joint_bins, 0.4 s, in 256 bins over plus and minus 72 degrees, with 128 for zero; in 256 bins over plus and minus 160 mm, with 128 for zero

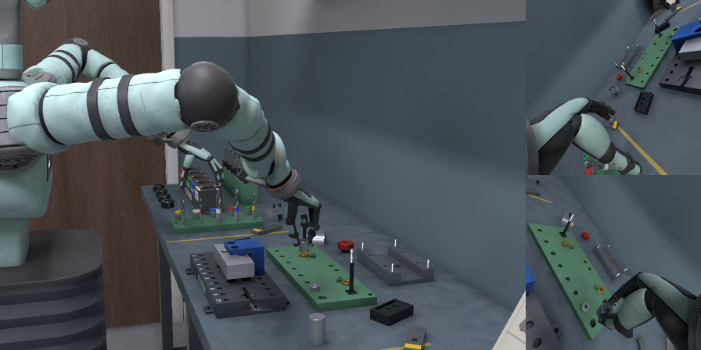R joints 95 54 -102 101 70 -52 86, 546 -126 132, 0 0 -100, 97 26 0, 8, tips 13 24 105, 13 53 105, 5 37 54. L joints 105 97 -123 127 65 -35 65, 426 322 155, 0 0 -100, -97 25 -1, 79, tips 13 6 104, 20 -85 105, 6 -86 105. Torso joints 310. Base. Camera 157 -1240 500, 26 94 -20, 96 -27 -1

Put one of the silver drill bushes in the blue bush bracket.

133 117 131 151 125 101 167 0 128 128 128 128 128 128 128 129 128 128 128 128 128 128 128 128 252 128 128 128 128 128 128 128 128 128 128 128 128 128
